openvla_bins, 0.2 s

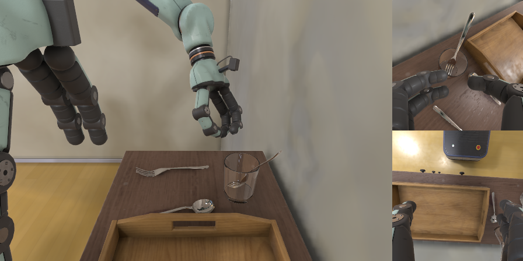R -140 42 253, -1 88 47, -1 -47 88, 152, tips 0 -92 177, 15 90 178, -15 90 178. L 63 11 590, 26 96 -11, -55 5 -83, 32, tips 0 28 158, 15 -26 161, -15 -26 160. Camera 423, 1 -88 -47

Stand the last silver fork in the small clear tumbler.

128 128 128 128 128 128 255 128 128 128 128 128 128 128 128 128 116 130 141 139 104 139 54 128 128 128 128 128 128 128 128 128
